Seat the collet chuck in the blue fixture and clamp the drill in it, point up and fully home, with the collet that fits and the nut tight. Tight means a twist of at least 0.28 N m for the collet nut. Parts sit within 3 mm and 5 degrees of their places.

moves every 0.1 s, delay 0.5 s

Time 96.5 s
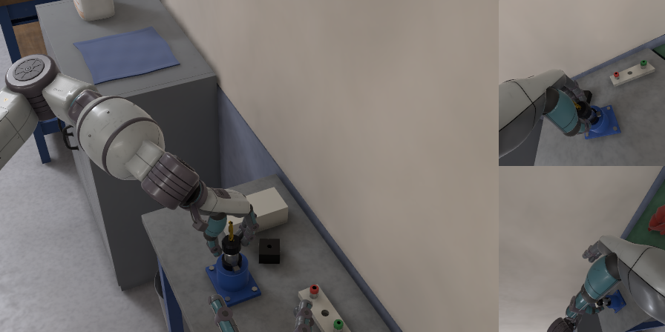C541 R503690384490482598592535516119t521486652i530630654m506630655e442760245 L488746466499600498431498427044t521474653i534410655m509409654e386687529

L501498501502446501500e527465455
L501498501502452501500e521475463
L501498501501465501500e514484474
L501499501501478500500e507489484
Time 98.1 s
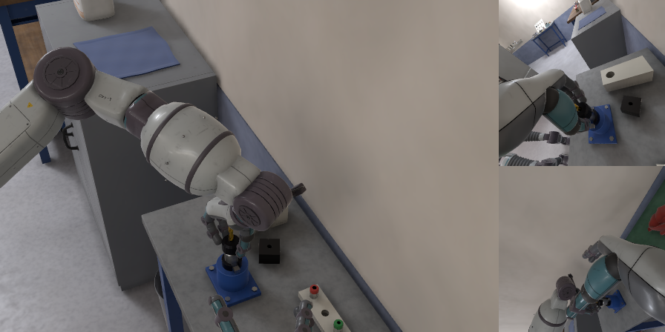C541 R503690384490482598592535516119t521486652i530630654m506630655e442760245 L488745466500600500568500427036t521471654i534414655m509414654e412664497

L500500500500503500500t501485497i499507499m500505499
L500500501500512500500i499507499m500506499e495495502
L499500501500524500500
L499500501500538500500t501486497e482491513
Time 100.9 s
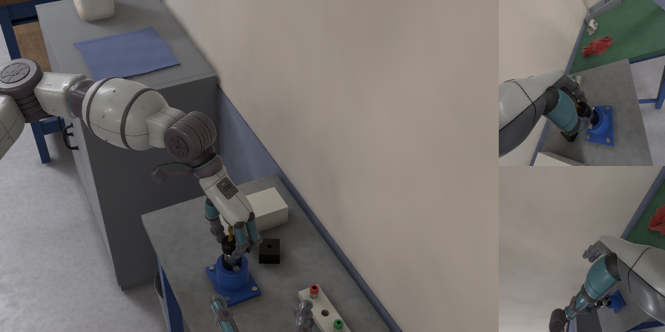C541 R503690384490482598592535516119t521486652i530630654m506630655e442760245 L488746467500600500425500566032t521468653i534416655m509416654e370696538

L500500499500514501500t501487497i499507498m500506498e511503496
L500500500500515501500
L500500499500515501500t502485497i499508498m500507498
L500500500500515500500t502484496
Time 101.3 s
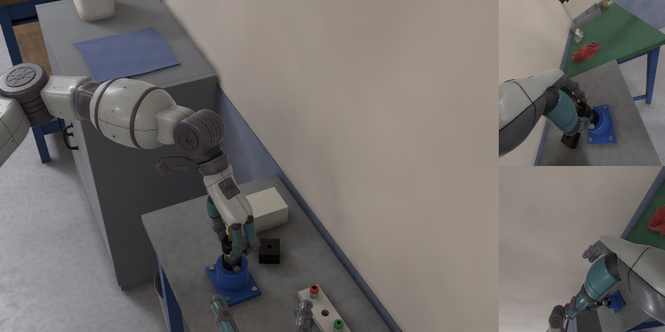C541 R503690384490483598592535516119t521486652i530630654m506630655e442760245 L488746467500600500438500578032t521469653i534416654m509416654e373699538

L499500500500515500500t502483496i499509498m500508497
L499500499500515501500t502482496e514503494
L500500499500516501500
L500500499500516501500i498509498
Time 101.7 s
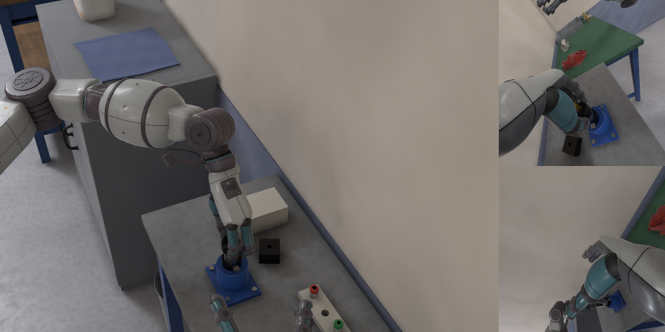C541 R503690384490482598592535516119t521486652i530630654m506630655e442760245 L488746466500600500455500590032t521469653i534416654m508416654e377701536

L499500500500511500500
L499500500e503497498
hold
hold
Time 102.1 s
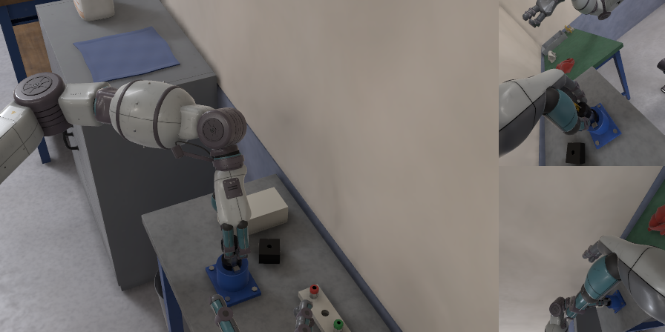C541 R503690384490483598592535516119t521486652i530630654m506630655e442760245 L488746466500600500477500597032t521469653i534416654m508417654e383703534

hold
L500500500500500500500
hold
hold
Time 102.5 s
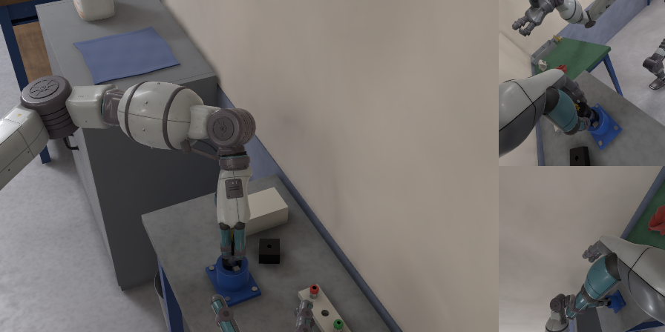C541 R503689384490482598592535516119t521486652i530630654m506630655e442760245 L488746466500600500486500599032t521469653i533416654m508417654e385703533

hold
hold
hold
hold
hold
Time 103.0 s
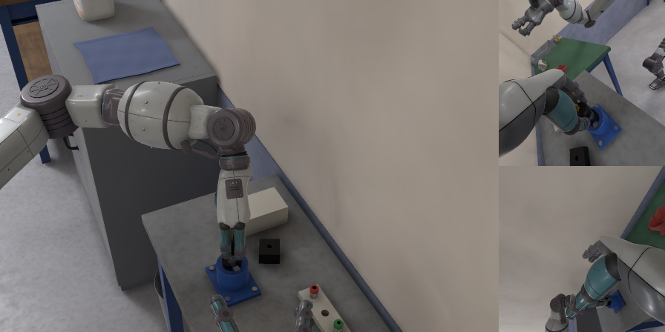C541 R503690384490482598592535516119t521486652i530630654m506630655e442760245 L488746466500600500487500599032t521469653i533416654m508417654e385703533

Lt502483496m500507498
L499500500500499500500t501492498i500504499m500504499
L499500499500496500500t500501500i500499500m500501500
L499500499500489501500m500499500
L499500500500481500500
L499500500500469500500t501500500i500499500m500499500e474491512
L499499500500460500500t501500500i500498500m500498500
L499499500500458499500t501503500i500495500m500496500e468480510
L500500500500460499500i500496500m500496499
L500499500500462498500
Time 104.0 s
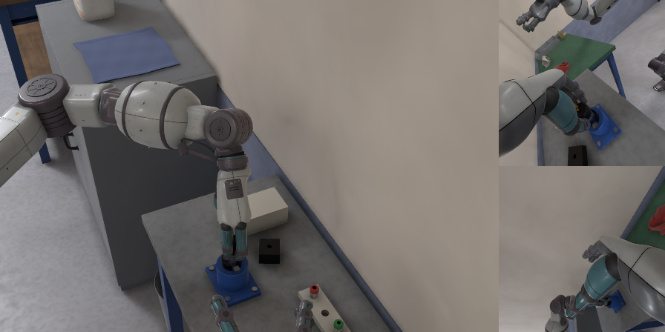C541 R503690384490482598592535516119t521486652i530630654m506630655e442760245 L488746466499600500473499596036t520472653i534415655m508415654e382702534

L500499500500463498500m500499500
L500499500500463499500e491481499
L500499499500463499500e500491498
L500500499500461499500t501500500e509510499
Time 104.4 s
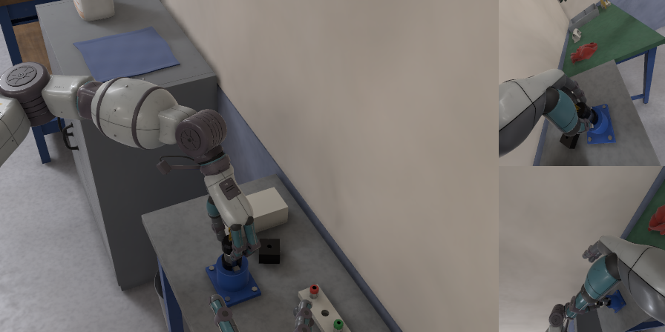C541 R503690384490482598592535516119t521486652i530630654m506630655e442760245 L488746466498600501425498566042t521474653i534411655m508411654e371695538

L501501500500458499500m501500500e518512496
L501501501501455499500
L501498500501452499500
L501499498502449500500e541482477
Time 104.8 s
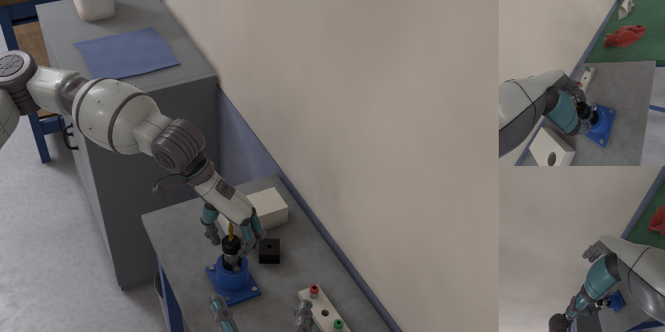C541 R503689384490482598592535516119t521486652i530630654m506630655e442760245 L488746467498600500402498520044t521475653i534410655m508410654e368689538

L501499498502447500500
L502499499502447500500e549484467
L502500500501447501500e546477463
L501499500502447501500e542467458
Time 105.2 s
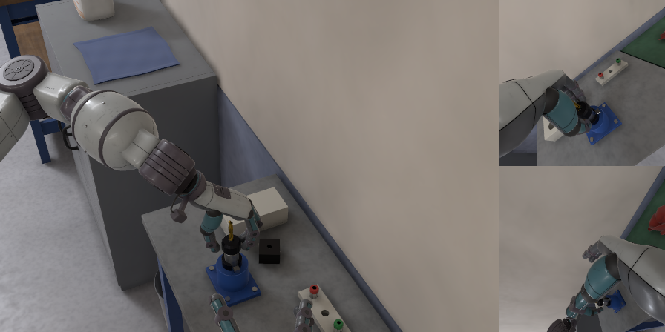C541 R503690384490483598592535516119t521486652i530630654m506630655e442760245 L488746467499600499409499458044t521475653i534410655m509410654e377691534

L501498499502446501500e536458454
L501499499502446501500e532460453
L501498501502446501500e527465455
L501499501501452501500e522477464
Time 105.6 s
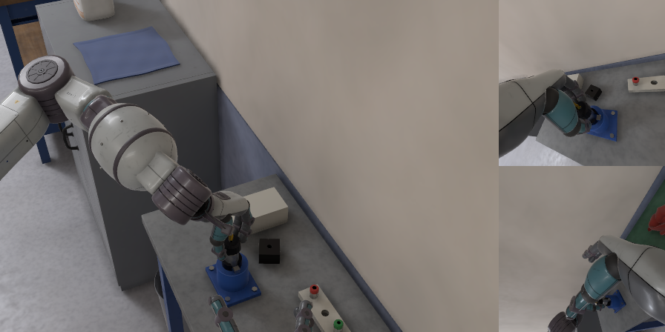C541 R503690384490482598592535516119t521486652i530630654m506630655e442760245 L488746467500600498463498407044t522475653i534410655m509410654e395684522

L501498501501464501500e514484474
L501498501501478501500e508488482
L500499501
L500500500500497500500
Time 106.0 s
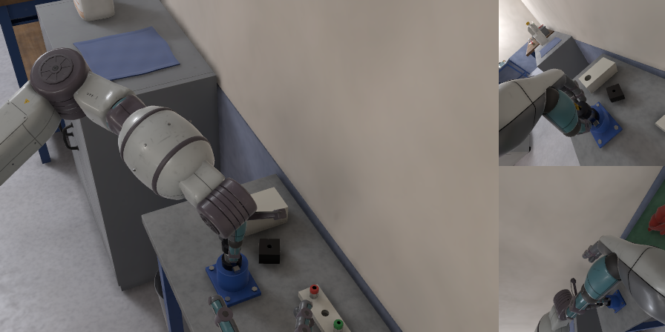C541 R503690384490482598592535516119t521486652i530630654m506630655e442760245 L488746466500600499538499407044t522475653i534410655m509410654e408669505

hold
L500500501500500500500
hold
Lt500499500i500501500
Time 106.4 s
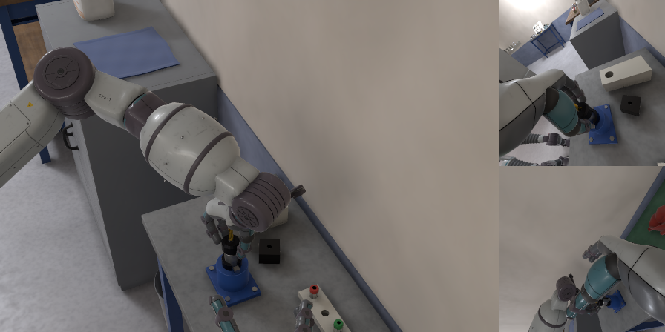C541 R503690384490482598592535516119t521486652i530630654m506630655e442760245 L488746467499600500568501427044t522475653i534410655m509410654e412664497

Lt500495500i500504500m500504500
Li500505500
Lt500495500i500505500m500504500
Lt500501500i500505500m500504500
Li500500499m500504501
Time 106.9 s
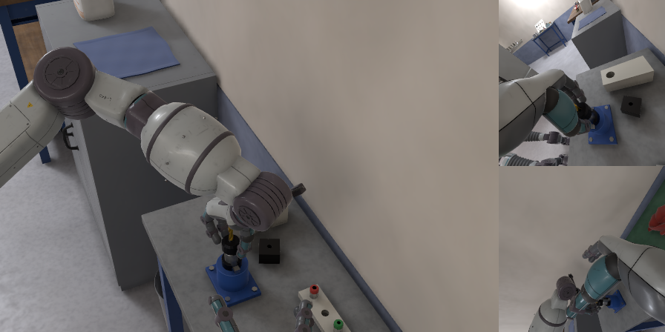C541 R503690384490482598592535516119t521486652i530630654m506630655e442760245 L488746467499600500568501427044t522474653i534410655m509410654e412664497

Li500499500m500504501
Lt500496500i500503500m499500500
Lt501486498i499507499m499503498
Lt501485497i499508498m500504497
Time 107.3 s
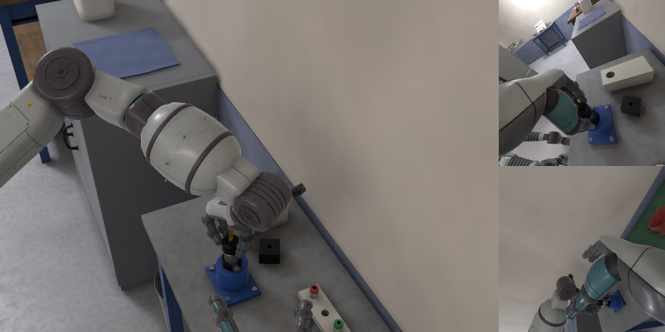C541 R503690384490482598592535516119t521486652i530630654m506630655e442760245 L488746467499600500568501427036t522472653i534415655m509415654e412664497

L500500500500501500500t501486497m500505498
L500500500500507500500t501484496i499509498m500507498
L500500500500516500500t501483496i499510498
L500500500500531500500e486491509
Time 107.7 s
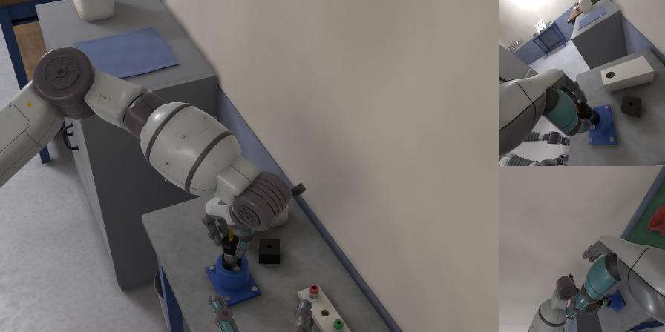C541 R503690384490482598592535516119t521486652i530630654m506630655e442760245 L488746467499600500568501427034t521471653i534416655m509416654e412664497

L500500500500545499500m500507497
L499500500500552499500t501481495i498511497m500508497
L499500500499553499500t502478494i498512496m500510496e467510537
L499500500499553500500t501476493i498514496m499511496e465526546
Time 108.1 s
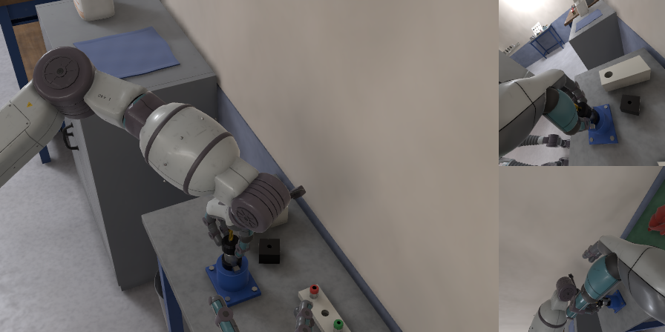C541 R503690384490482598592535516119t521486652i530630654m506630655e442760245 L488746467499600500560501420032t522469653i534416655m509417654e411664498

L499500500499553499500e462539551
L499500500499553499500e459542549
L498500500499553499500m500511496
L498500500499552499500e454526535
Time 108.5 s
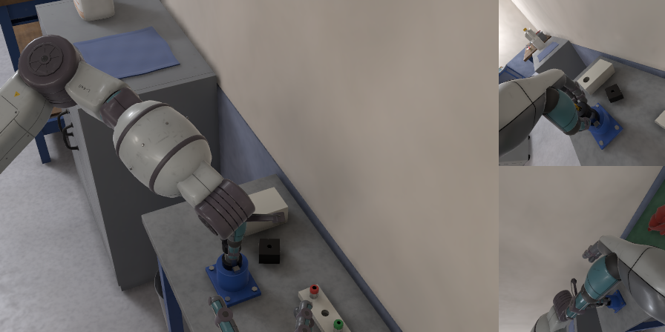C541 R503690384490482598592535516119t521486652i530630654m506630655e442760245 L488746467499600500495500400032t522469653i534416655m509417654e400663508

L499500500498550499500
L499500500498546499500
L499500501498542499500e471521518
L499500500498540499500
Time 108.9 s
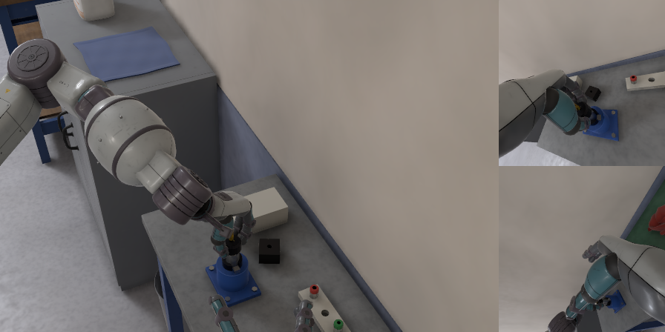C541 R503690384490483598592535516119t521486652i530630654m506630655e442760245 L488746467498600501427499431031t522468653i534416654m508417654e385677526

L499500500498539500500
L499500500498537501500e493514506
L499500501498535501500
L500499500498527500500
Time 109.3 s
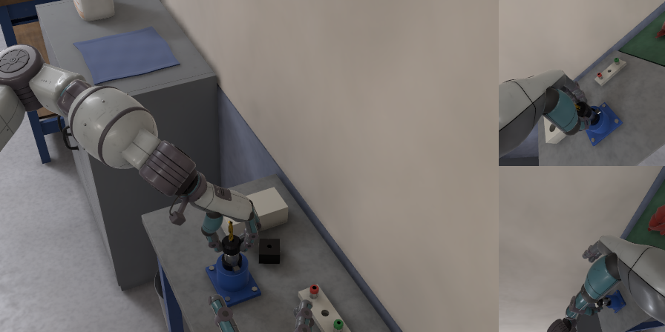C541 R503690384490483598592535516119t521486652i530630654m506630655e442760245 L488746467499600502400499492031t522468653i534416654m509417654e371686536

L500500500500500500500
hold
hold
hold
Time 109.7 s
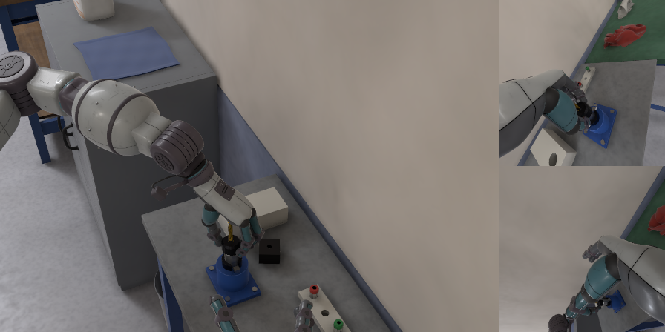C541 R503690384490483598592535516119t521486652i530630654m506630655e442760245 L488746467500600502410499544031t521468653i534416654m509417654e368692538

hold
hold
hold
L499499500500504500500
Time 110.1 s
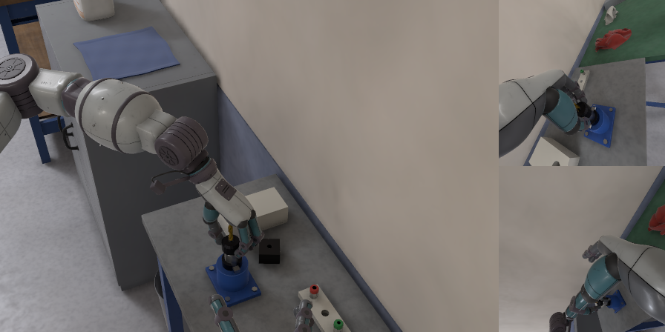C541 R503690384490482598592535516119t521486652i530630654m506630655e442760245 L488746467500600502411499545031t520468653i534416654m509417654e368692538

L499499500500508500500
L499499500500509500500t503480495i498513497m500510497
L499499500500507501500t502478494m500511496
L499500500500504501500t502480495m500510497
Lt502479494m500511496
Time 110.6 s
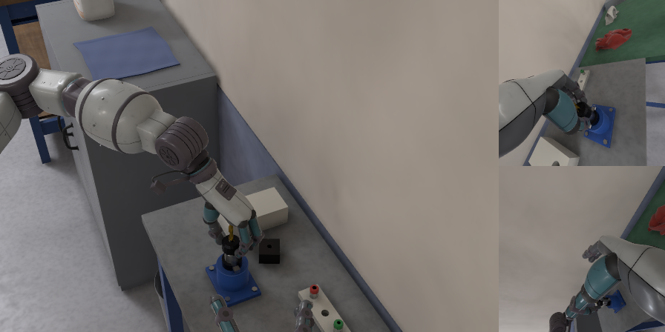C541 R503690384490482598592535516119t521486652i530630654m506630655e442760245 L488746467500600502411499545031t521468653i534416654m509417654e368693538

Lt502477494i497514496
hold
L499499499500501500500
L499500499500507500500e503501499
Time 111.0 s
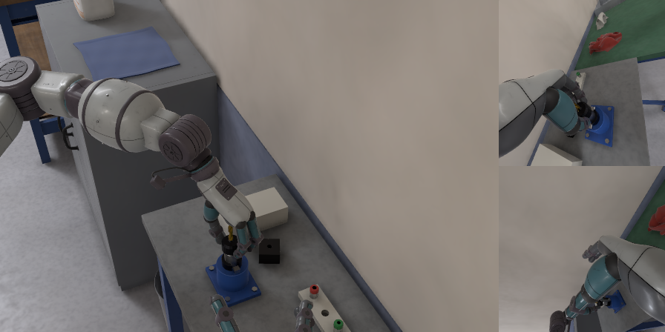C541 R503690384490482598592535516119t521486652i530630654m506630655e442760245 L488746467500600502416499555031t521469653i534416655m509416654e369694539

L499500500500513500500
L499500500500514501500
L500500500500512501500
L499500500500507501500t502483496i499511497m500508497
L499500500500503500500t502482496i499512497m500509497
